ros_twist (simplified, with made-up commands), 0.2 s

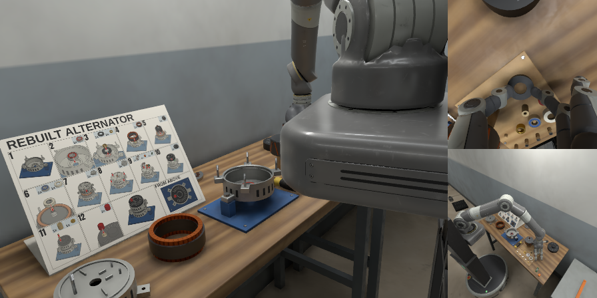R 341 -568 32, 0 0 -100, -82 -58 0, 34, tips 0 -30 176, 30 105 172, 0 27 178, -30 107 170. Base. Camera 21 530 433, 47 -82 -31, -88 -48 -7

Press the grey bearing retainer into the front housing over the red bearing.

twist: {linear: {x: 0.000, y: -0.002, z: 0.013}, angular: {x: 0.00, y: 0.00, z: 0.00}}
gripper: {position: 0.018}
thumb: {thumb_x: 0.000, thumb_y: 0.000, thumb_z: 0.000}
index: {index_x: 0.000, index_y: 0.000, index_z: 0.000}
middle: {middle_x: 0.000, middle_y: 0.000, middle_z: 0.000}
ring: {ring_x: 0.000, ring_y: -0.024, ring_z: 0.014}
cmd_vel: {linear: {x: 0.000, y: 0.000}, angular: {z: 0.00}}
